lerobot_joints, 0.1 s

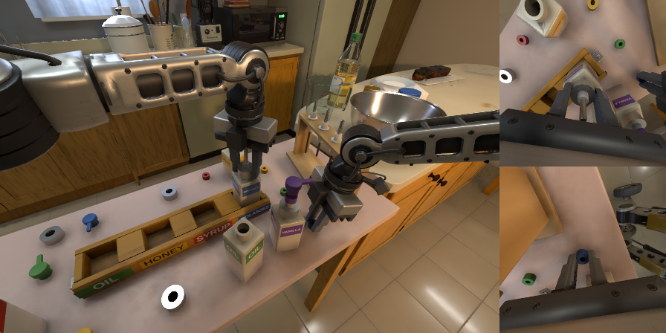R joints 105 61 -123 119 -86 60 143, 371 -222 19, 0 20 -98, -100 0 0, 20. L joints 99 -4 -95 65 -79 89 -149, 463 -81 128, 0 0 -100, -62 -78 0, 37. Torso joints 402. Base. Camera 123 -18 424, 75 -16 -64, -21 -98 0
{"right_j1.pos": 105.3, "right_j2.pos": 61.5, "right_j3.pos": -123.2, "right_j4.pos": 119.1, "right_j5.pos": -85.9, "right_j6.pos": 60.0, "right_j7.pos": 142.9, "right_grip.pos": 18, "left_j1.pos": 99.3, "left_j2.pos": -4.2, "left_j3.pos": -95.3, "left_j4.pos": 65.5, "left_j5.pos": -79.0, "left_j6.pos": 88.5, "left_j7.pos": -149.4, "left_grip.pos": 33, "t1.pos": 401.6, "forward.pos": 0.0, "left.pos": 0.0, "turn_left.pos": 0.0}

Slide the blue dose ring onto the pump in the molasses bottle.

{"right_j1.pos": 105.3, "right_j2.pos": 61.5, "right_j3.pos": -123.2, "right_j4.pos": 119.1, "right_j5.pos": -85.9, "right_j6.pos": 60.0, "right_j7.pos": 142.9, "right_grip.pos": 15, "left_j1.pos": 98.6, "left_j2.pos": -4.2, "left_j3.pos": -94.4, "left_j4.pos": 65.4, "left_j5.pos": -80.0, "left_j6.pos": 89.2, "left_j7.pos": -167.8, "left_grip.pos": 24, "t1.pos": 401.6, "forward.pos": -0.3, "left.pos": 0.0, "turn_left.pos": 0.0}
